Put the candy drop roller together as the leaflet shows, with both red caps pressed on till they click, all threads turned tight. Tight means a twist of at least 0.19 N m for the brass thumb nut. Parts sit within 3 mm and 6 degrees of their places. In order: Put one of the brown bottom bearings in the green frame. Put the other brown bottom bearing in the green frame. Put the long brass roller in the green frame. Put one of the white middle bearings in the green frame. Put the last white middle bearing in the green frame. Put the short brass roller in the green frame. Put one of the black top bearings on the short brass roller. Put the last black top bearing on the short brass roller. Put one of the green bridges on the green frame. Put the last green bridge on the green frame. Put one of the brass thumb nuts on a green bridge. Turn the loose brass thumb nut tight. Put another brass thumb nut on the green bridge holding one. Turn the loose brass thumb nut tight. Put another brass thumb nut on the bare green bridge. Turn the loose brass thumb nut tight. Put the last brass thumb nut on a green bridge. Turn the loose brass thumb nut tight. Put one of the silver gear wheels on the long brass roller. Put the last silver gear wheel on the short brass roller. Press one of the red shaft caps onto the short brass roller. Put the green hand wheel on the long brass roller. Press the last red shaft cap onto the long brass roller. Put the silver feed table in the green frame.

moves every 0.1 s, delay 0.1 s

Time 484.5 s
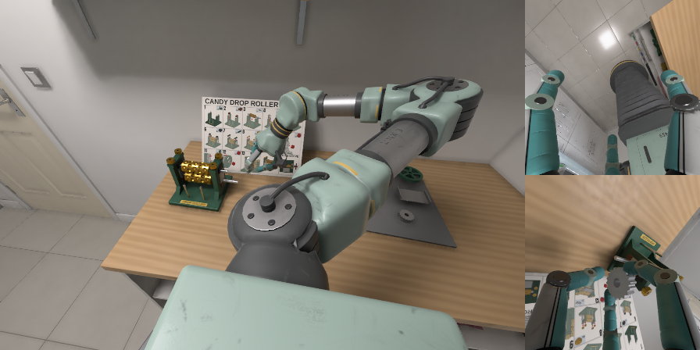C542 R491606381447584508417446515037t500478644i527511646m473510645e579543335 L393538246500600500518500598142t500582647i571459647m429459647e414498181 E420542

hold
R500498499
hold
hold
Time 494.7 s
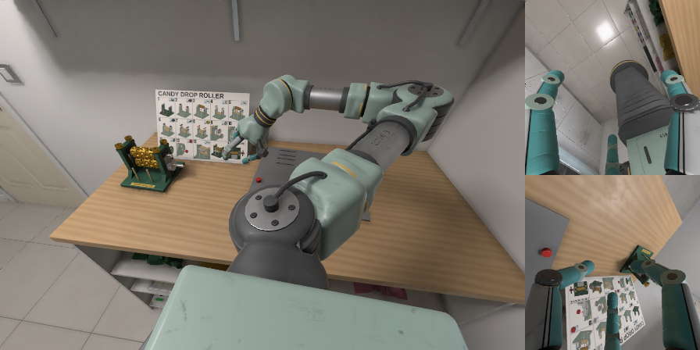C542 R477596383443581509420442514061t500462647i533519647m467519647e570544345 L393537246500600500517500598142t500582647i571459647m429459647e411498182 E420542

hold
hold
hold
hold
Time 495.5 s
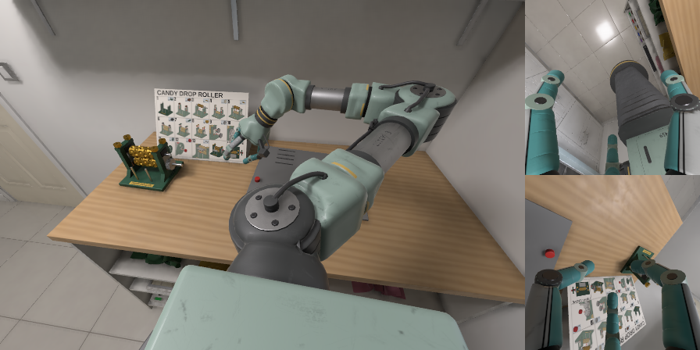C542 R478596383443582509420442515061t500462647i533519647m467519647e573544343 L393538245500600500518500598142t500582647i571459647m429459647e414498181 E420542

R507502499500500495500
R517505498501499489500 L501499498
R533510497502499479500
R544516496502498471500
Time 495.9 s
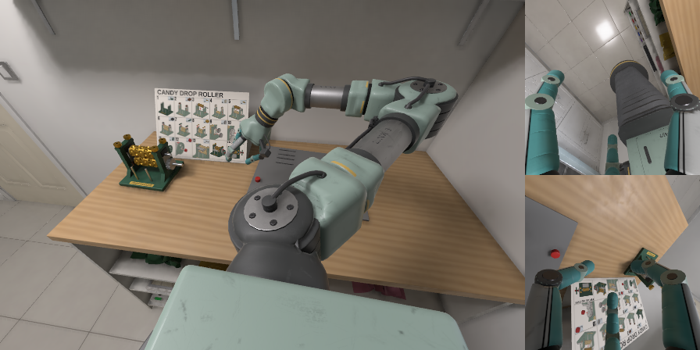C542 R481597382448585509416448514061t500462647i533519647m467519647e574542343 L393538245501600500518500598142t500582647i571459647m429459647e414498180 E420542

R553520496502498465500 L502498498
R556523496501497461500
R557524497501497460500e468457513
R558525497500496459500e462464518
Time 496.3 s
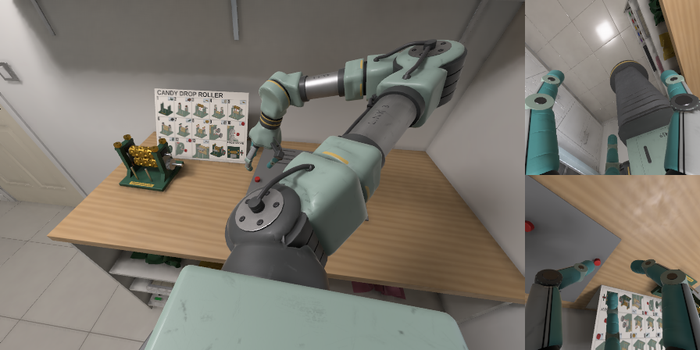C542 R498605382483598510402482511061t500462647i533519647m467519647e568527344 L393538246500600500518500598142t500582647i571459647m429459647e414498181 E420542

R559525497499497460500
R560525496498497460500
R560525496497497460500
R559526496497497459500
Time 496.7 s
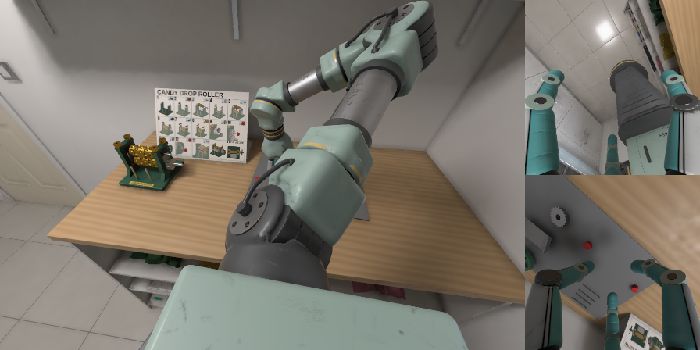C542 R521614381532594509405531506061t500462647i533519647m467519647e552515351 L393537246500600500518500598142t500582647i571459647m429459647e414497181 E420542

R559526497496497459500
R559527497496498460500
R557526497495499461500
R554525497495499464500
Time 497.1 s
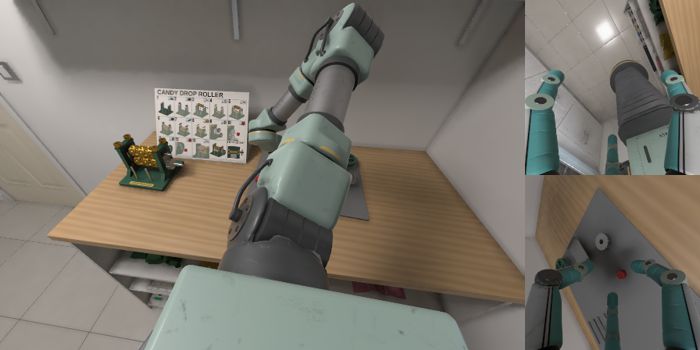C542 R538621381566575507425566502061t500462647i533519647m467519647e539518360 L393538246500600500518500598142t500582647i571459647m429459647e415497181 E420542

R544520497496499471500
R533514497497500479500
R519507497498500488500
hold
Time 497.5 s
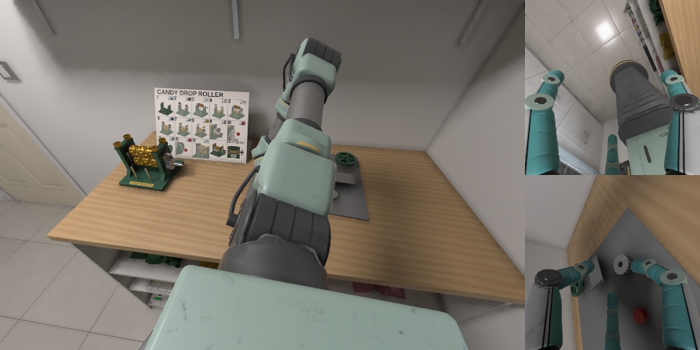C542 R553627380586551504449586498061t500462647i533519647m467519647e527530369 L394537245500600500518500598142t500582647i571459647m429459647e415497180 E420542

R503500498
hold
hold
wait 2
R509504499
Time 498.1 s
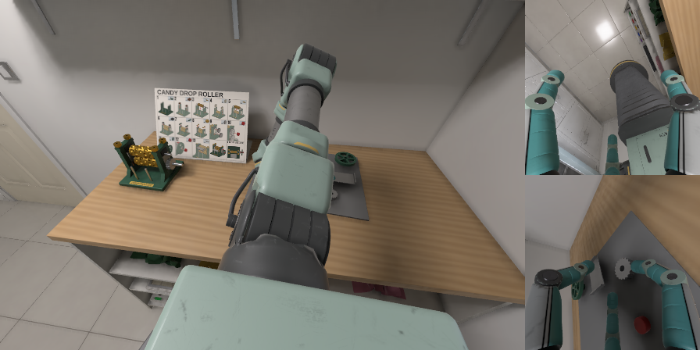C542 R554628380587548504452587498061t500462647i533519647m467519647e526533370 L394537245500600500518500598142t500582647i571459647m429459647e415497180 E420542

R517510500
R524515500
R525517500
R522517500
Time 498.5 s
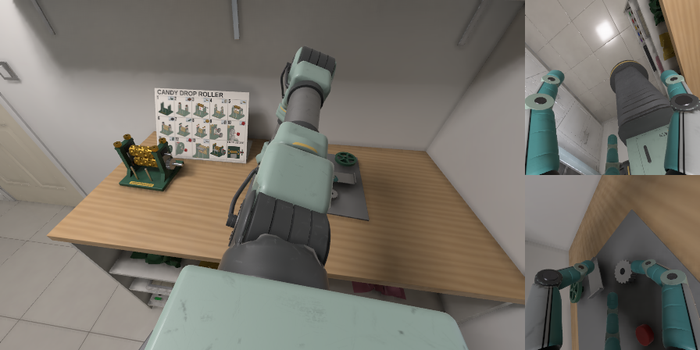C542 R559631380587548504452587498061t500462647i533519647m467519647e526536371 L394537245500600500518500598142t500582647i571459647m429459647e415497180 E420542

R518515499501500500500t500505500i496498500m504498500
R512512499i491495500m509495500
R507507499t500505500i495497500m505497500
R503503499t500505500i495497500m504497500
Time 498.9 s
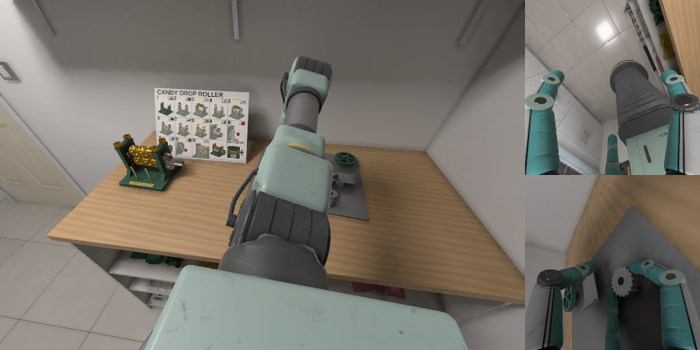C542 R564636380588548504452588498054t500465647i530518647m470518647e526539371 L394537245500600500518500598142t500582647i571459647m429459647e414497180 E420542

Rt500505500i500500499m499500500
Rt500502499i494498498m505498499
Rt500504498i490495497m509496497
Rt500507497i486493495m514493495
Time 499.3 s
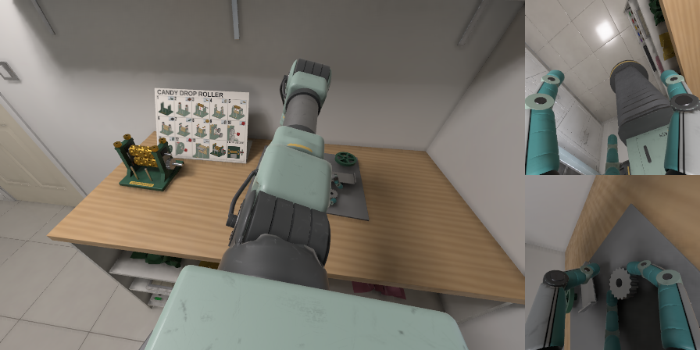C542 R564637380587548504452588498047t500471647i529515647m472515647e525539372 L393537245500600500518500598142t500582647i571459647m429459647e415497180 E420542

Ri486493495
hold
Ri487496496
hold
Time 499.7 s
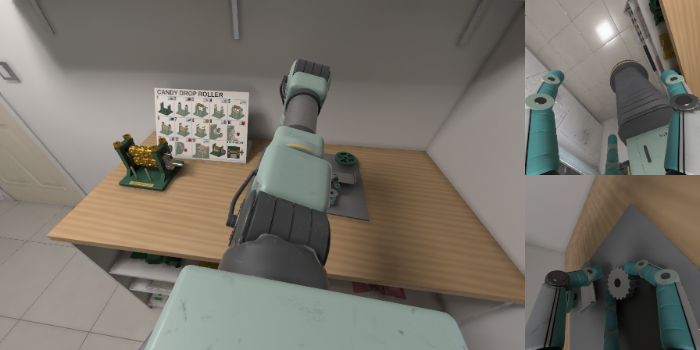C542 R564637380587548504452588498039t500477644i527511646m473512646e525540371 L393537245500600500518500598142t500582647i571459647m429459647e414497180 E420542

hold
R501494499
R501490499
R501483499
R500478499
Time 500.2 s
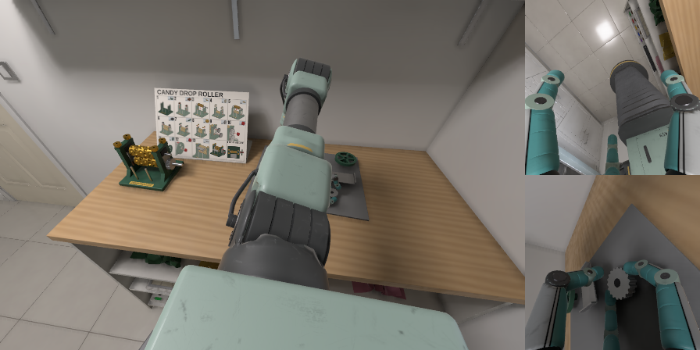C542 R564636380587548504452588498038t500477644i527511646m473512646e526539371 L393537245500600500518500598142t500582647i571459647m429459647e414497180 E420542

R500469499
R500463499e509469490
R501462498
R501466498
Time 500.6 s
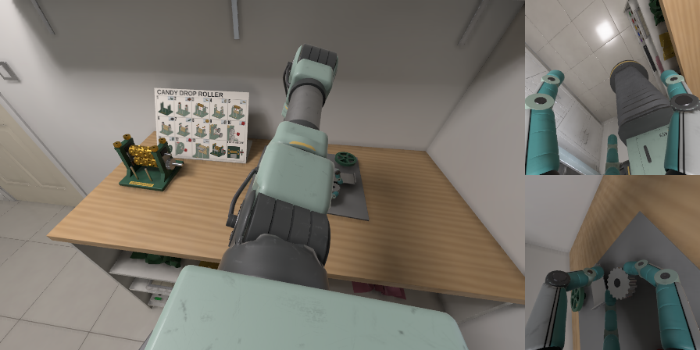C542 R564628380587548504452588498038t500477644i527511646m473512646e527531369 L393537245500600500518500598142t500582647i571459647m429459647e414497180 E420542

R501478498
hold
hold
hold
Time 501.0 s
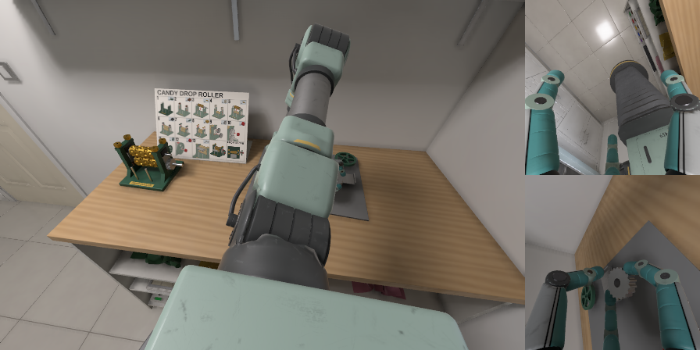C542 R564620380587549504452587498038t500477644i527511646m473512646e529524367 L393538245500600500518500598142t500582647i571459647m429459647e414498180 E420542

R501498499
hold
hold
hold
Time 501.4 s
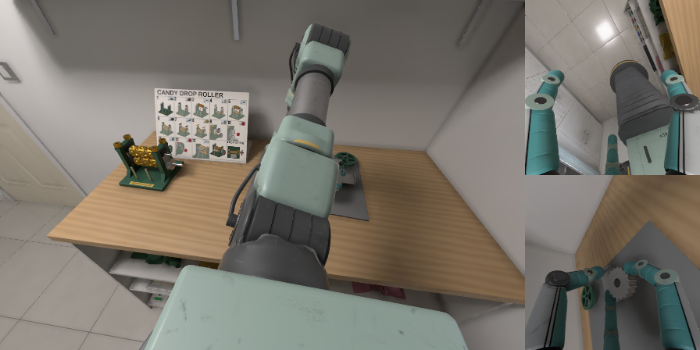C542 R564620380587548504452588498038t500477644i527511646m473512646e529524366 L393538245500600500518500598142t500582647i571459647m429459647e414498180 E420542

R499498499
R497499499499502501500
R493500499498503503500e496499501
R490501498497505505500e494498501
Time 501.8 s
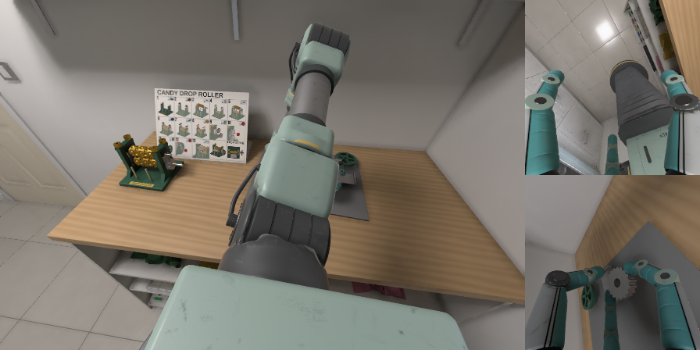C542 R564620380587549503451587498038t500477644i527511646m473512646e529524366 L393538245500600500518500598142t500582647i571459647m429459647e414498180 E420542

R485502498497506507500e492496501
R480503498496508508500e491496501
R474504499496509510500e490496501
R468505499495509513500e488495501
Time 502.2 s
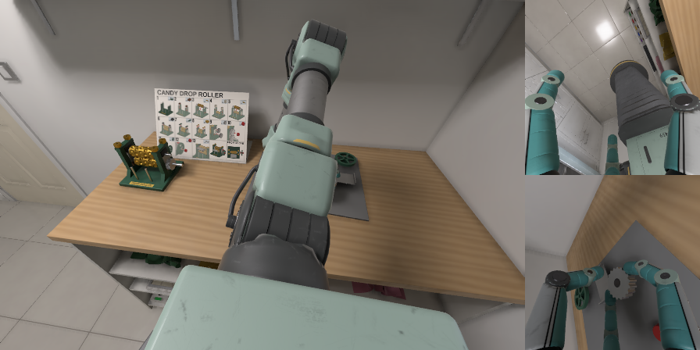C542 R558622380584555495445584499038t500477644i527511646m473512646e527523367 L393538245500600500518500598142t500582647i571459647m429459647e414498180 E420542

R461506500496510516500e487494501
R453506502496510518500e485494501
R445507504496511521500e483494501
R436507506497510523500e482495501
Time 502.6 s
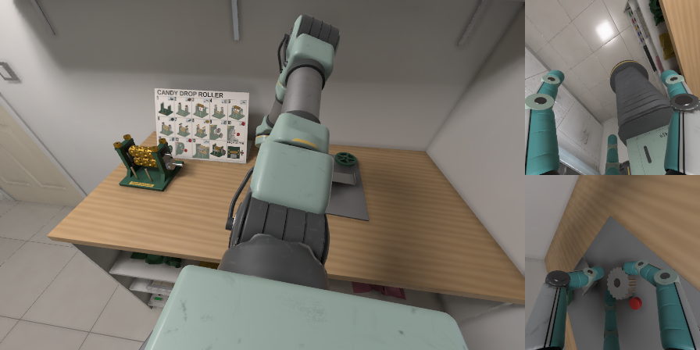C542 R545624380572567483432573501038t500477644i527511646m472512646e523521367 L393538245500600500518500598142t500582647i571459647m429459647e414497180 E420542

R428506508498510526500e481495501
R421505511499509528500e480495501
R415502514500509530500e480495501
R409499517501508532500e479497502
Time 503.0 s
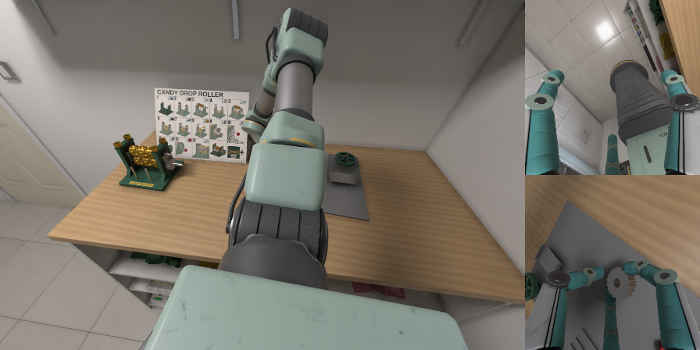C542 R521627382548584474415552508038t500477644i526511646m472511646e517518367 L394537245500600500518500598142t500582647i571459647m429459647e415497180 E420542

R404495519502507533500e479497501
R401490520503507533500e479498501
R401486521504506533500e479499501
R402481522505506532500e480500501
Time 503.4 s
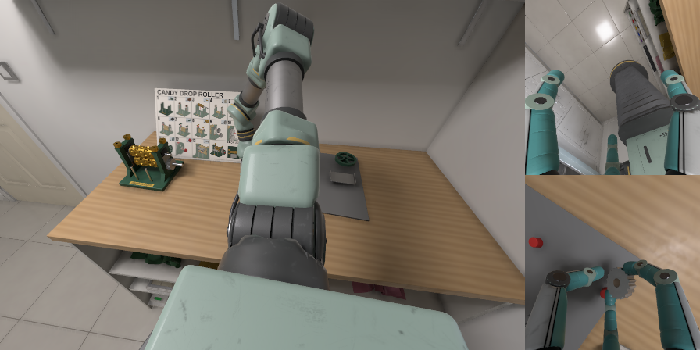C542 R490627388515595473403519516038t500477644i526511646m472511646e511517367 L394538245500600500518500598142t500582647i571459647m429459647e415497180 E420542

R405477522506506531500e480501501
R410474521506506530500e481502501
R417472520506506528500e482502500
R424471518506506526500e484503501
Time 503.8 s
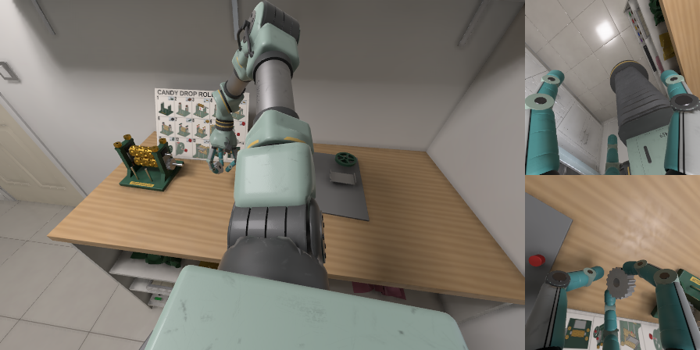C542 R458621396481596479404486522038t500477644i526510646m472511646e504517367 L394538245500600500518500598142t500582647i571459647m429459647e415497180 E420542

R432470517506506523500e485503501
R441471515505505521500e487504501
R450473513505505518500e488504501
R460477510504504515500e489504501
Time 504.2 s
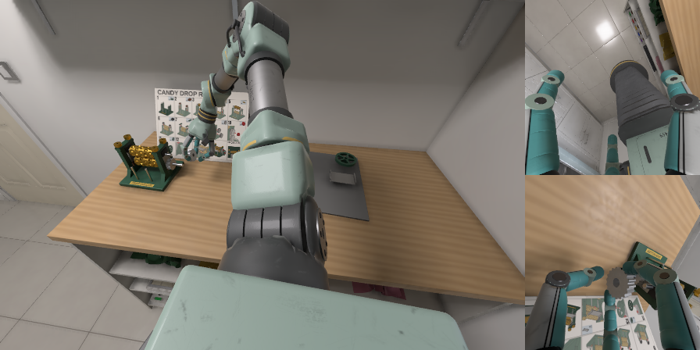C542 R435612402456589486412461527038t500477644i526510646m472511646e499517367 L394538245500600500518500598142t500582647i571459647m429459647e415497180 E420542

R469481508503504512500e492504501
R478485505502502509500
R487490503
R495494501501501503500
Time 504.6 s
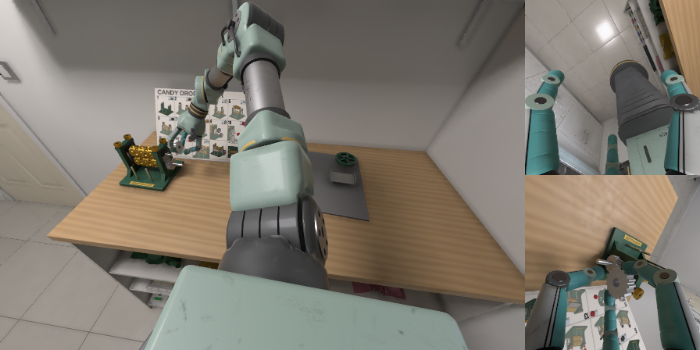C542 R424606405445583491419449528038t500477644i526510646m472511646e497517367 L394538245500600500518500598142t500582647i571459647m429459647e415497180 E420542

hold
hold
hold
R501510498
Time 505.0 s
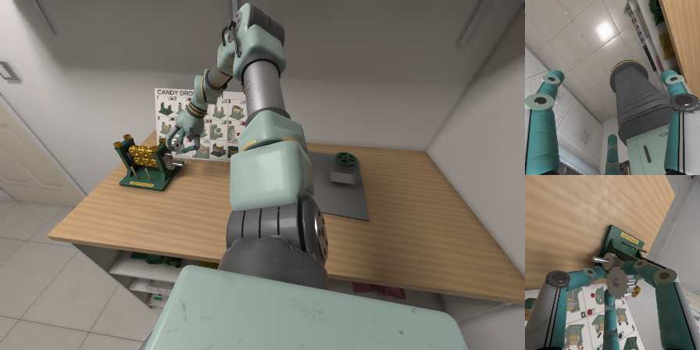C542 R423606405444582491420448529038t500477644i526510646m472511646e497518367 L394538245500600500518500598142t500582647i571459647m429459647e415497180 E420542

R501522498
R501533498
R502534499
R502524499
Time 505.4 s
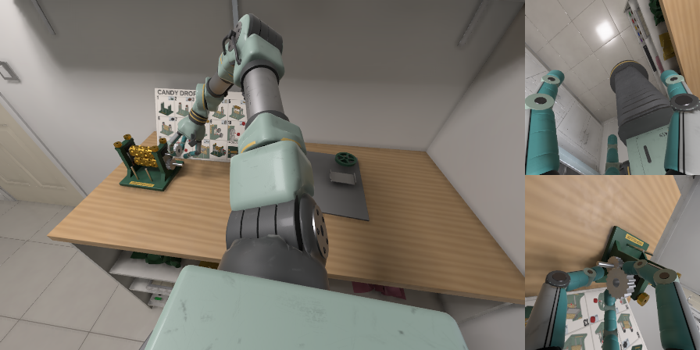C542 R423613405444582491420448529038t500477644i526510646m472511646e496522369 L394538245500600500518500598142t500582647i571459647m429459647e415497180 E420542

hold
hold
hold
hold
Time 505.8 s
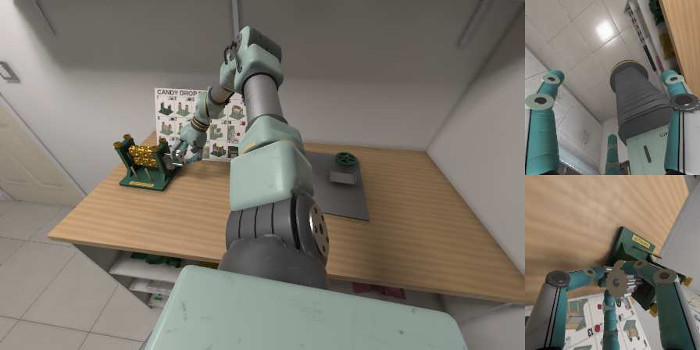C542 R423618405444582491420448529038t500477644i526510646m472510646e496526370 L394538245500600500518500598142t500582647i571459647m429459647e415497180 E420542

hold
hold
R493498500500500502500
R486497501500501503500
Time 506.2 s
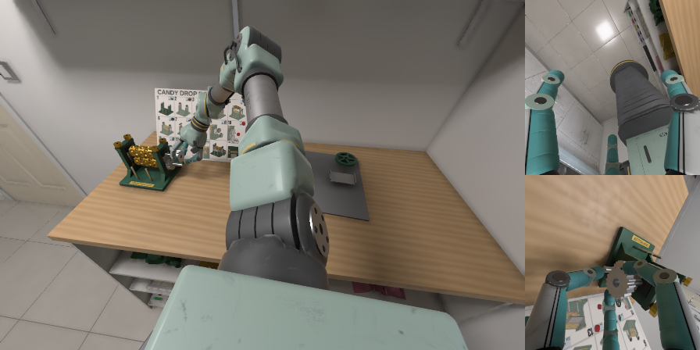C542 R423618405444582491420448529038t500477644i526510646m472510646e496526370 L394538245500600500518500598142t500582647i571459647m429459647e415497180 E420542

R485497500500501504500
hold
hold
hold
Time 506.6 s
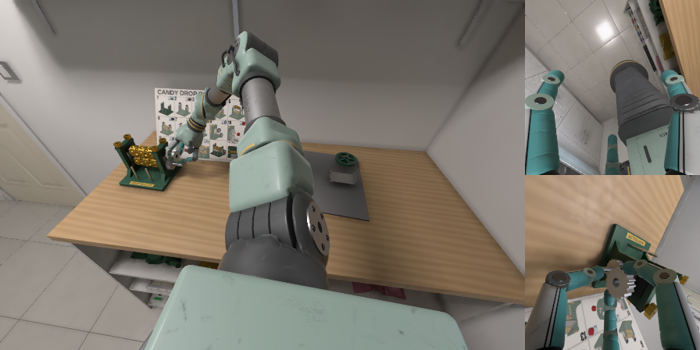C542 R419618406441580492422445530038t500477644i526510646m472510646e495528371 L394538245500600500518500598142t500582647i571459647m429459647e415497180 E420542

hold
hold
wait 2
R501497499501500499500
R501497500502501499500
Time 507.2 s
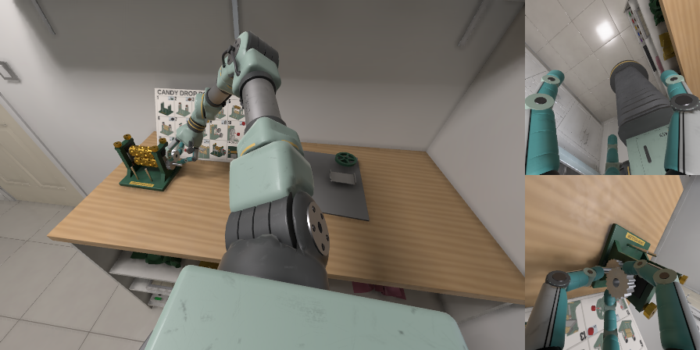C542 R419618406441580492422445529038t500477644i526510646m472510646e495528371 L394538245500600500518500598142t500582647i571459647m429459647e415497180 E420542

R499497500
R497498500
R495498499
R494498500
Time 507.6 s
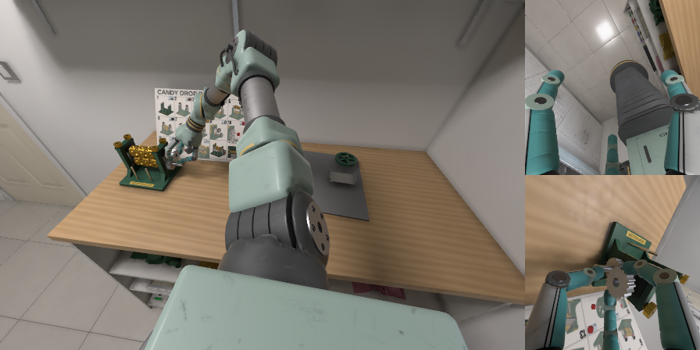C542 R418618406441581493421445529038t500477644i526510646m472510646e494528370 L394538245500600500518500598142t500582647i571459647m429459647e415497180 E420542

hold
hold
hold
hold
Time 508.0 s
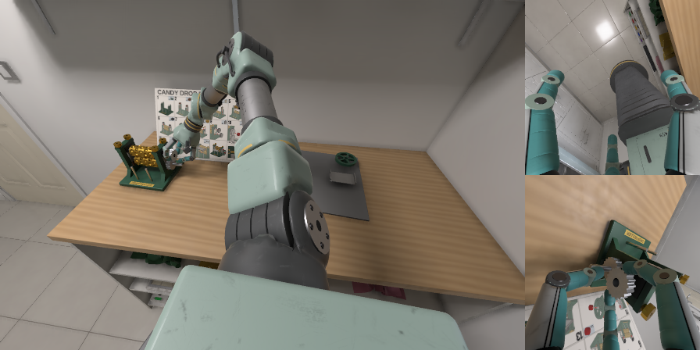C542 R416618407442581493421446529038t500477644i526510646m472510646e492528370 L394538245500600500518500598142t500582647i571459647m429459647e415497180 E420542

hold
hold
hold
R496497499
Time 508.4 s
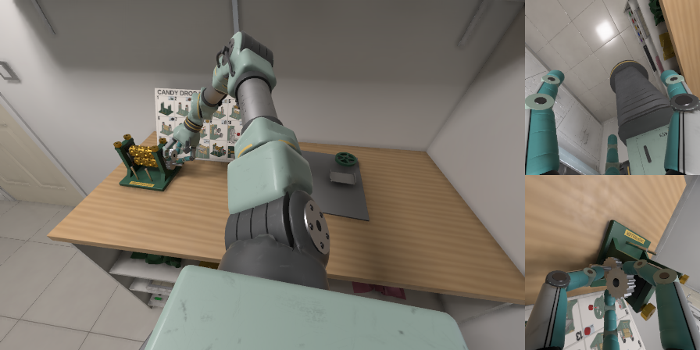C542 R416618407441581494421445529038t500477644i526510646m472510646e492528370 L394538245500600500518500598142t500582647i571459647m429459647e415497180 E420542

R492497500
R489497500
R489497500
R491497500
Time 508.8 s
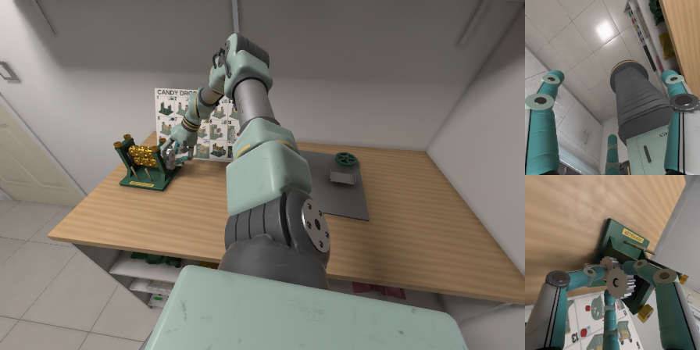C542 R414618407442581493421446529038t500477644i526510646m472510646e490529370 L394538245500600500518500598142t500582647i571459647m429459647e415497180 E420542

R493497500500500500500
hold
hold
hold
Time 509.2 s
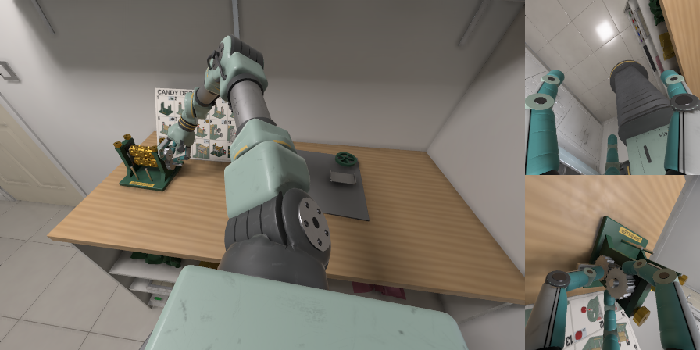C542 R411618408442581493421446529037t500477644i526509645m472510646e487530370 L394538245500600500518500598142t500582647i571459647m429459647e415497180 E420542

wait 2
Rt500498500i491498497m511498497
Rt500492502i498503499m504502499
Rt500485503i506507501m495507501
Rt500485503i509509502m492508501
Rt500490501i509510501m492509500
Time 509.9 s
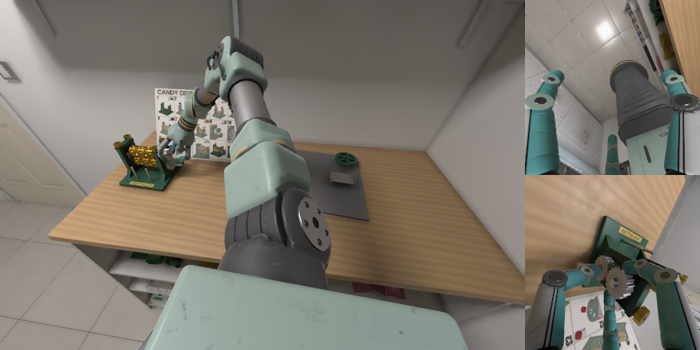C542 R411618408442581493421446529045t500470645i528511645m471511646e487530370 L394538245500600500518500598142t500582647i571459647m429459647e415497180 E420542

Ri505508500m496506500
Ri504507500m499503500
Ri503507501
R504497498i503507501m501501500
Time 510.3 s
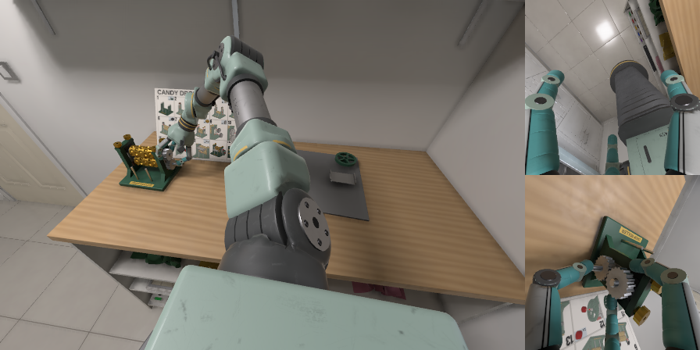C542 R411618408442581493421446529063t500460646i534517646m465519646e487530370 L394538245500600500518500598142t500582647i571459647m429459647e415497180 E420542

R511497496i503508501
R517495495
R522492494
R521483495i499499500
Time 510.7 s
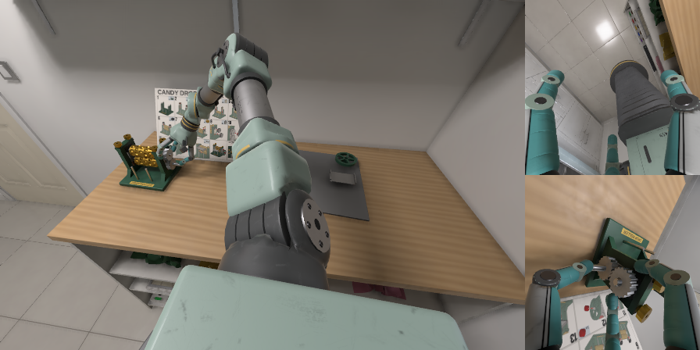C542 R415617407442581493421446529067t500460646i537524647m466520646e491528370 L394538245501600500518500598142t500582647i571459647m429459647e415497180 E420542

R517470496i498496500
R512458496
R509451496
R507453497
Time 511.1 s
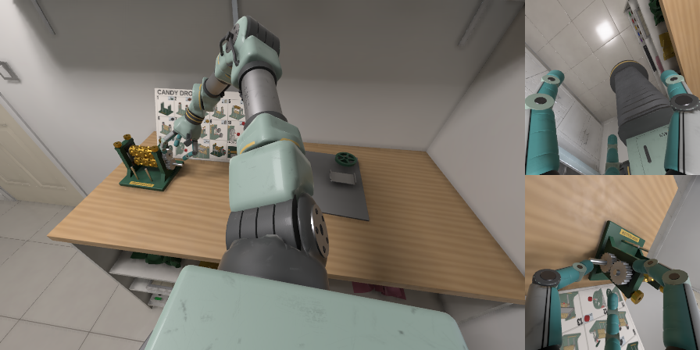C542 R419609406441581494422445529065t500460646i535521647m466520646e495522369 L394538245500600500518500598142t500582647i571459647m429459647e415497180 E420542

R505459497
R504470498
hold
hold
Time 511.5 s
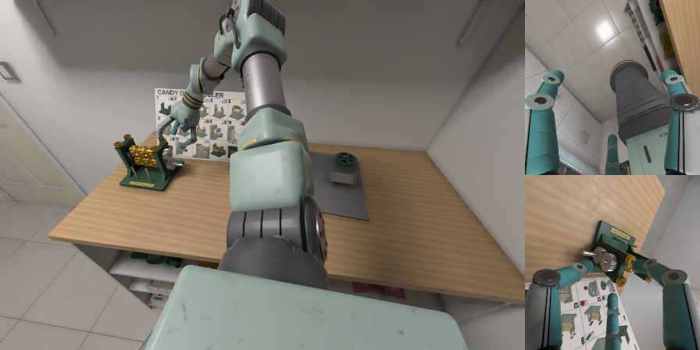C542 R421597406442581494421446529064t500460646i535521647m466520646e497513365 L394538245500600500518500598142t500582647i571459647m429459647e415497180 E420542

hold
hold
hold
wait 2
R501497498
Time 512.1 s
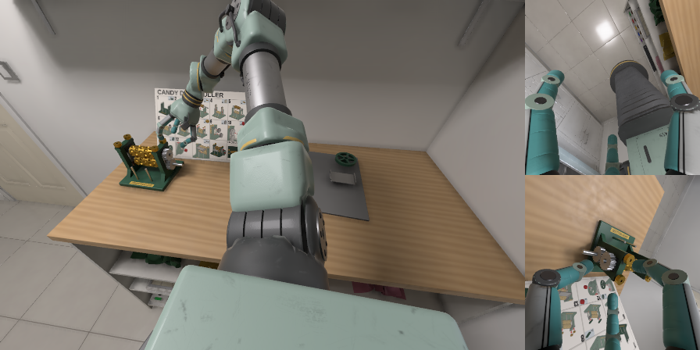C542 R421596406442581493421446529064t500460646i535521647m466520646e497512364 L394538245500600500518500598142t500582647i571459647m429459647e415497180 E420542

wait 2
R502495498t500508500i492495500m507496500
R502493498t500512500i489494500m510494500
Rt500512500i489493499m510494500
Rt500502500i497498499m503498500
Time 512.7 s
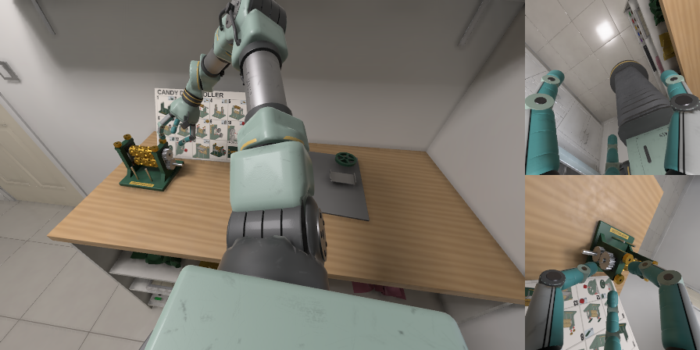C542 R421595406442581493421446529048t500469647i528516647m472516646e497511364 L394538245500600500518500598142t500582647i571459647m429459647e415497180 E420542

Rt500507498i490494496m509494497
Rt500501500i499499500m501499500
Rt500507498i492495498m508495498
Rt500500501i502501502m499501502
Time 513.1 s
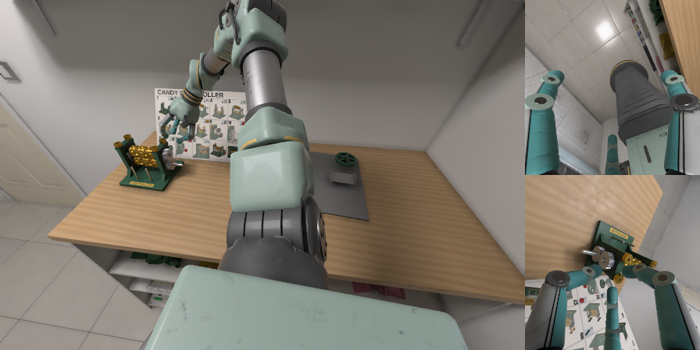C542 R421594406442581493421446529034t500474646i521512645m478512645e497511364 L394538245500600500518500598142t500582647i571459647m429459647e415497180 E420542

Rt500504499i495497499m505497499
R503499496498501500500t500498501i503502501m497502501
R507502493494504501500t500498501i503502501
R512505489489507501500
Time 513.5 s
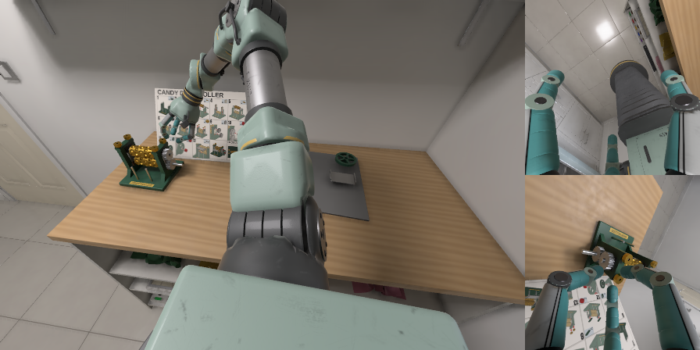C542 R421595406442581493421446530031t500476646i520511645m480511646e497511364 L394538245500600500518500598142t500582647i571459647m429459647e415497180 E420542

R517507484484510502500i502501501e508504503
R522509480478514502500e510504503
R525510475473517503500e513504503
R527510472468521504500e517506504
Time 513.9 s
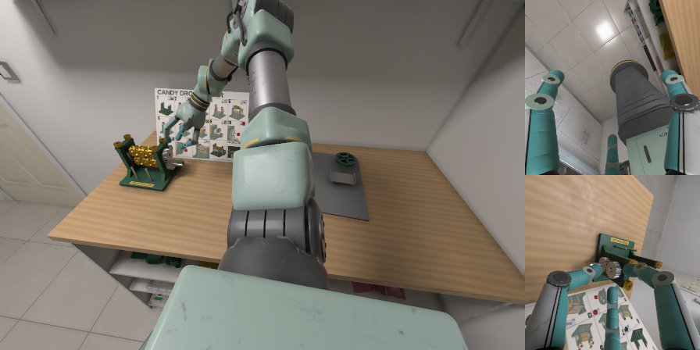C542 R426597401439578485427452549036t500474647i523513647m478513646e500512364 L394538245500600500518500598142t500582647i571459647m429459647e415497180 E420542

R528509470463524505500e520508504
R529508469459528507500e522509504
R529506471455531508500e524511504
R529504474453534509500e525512504
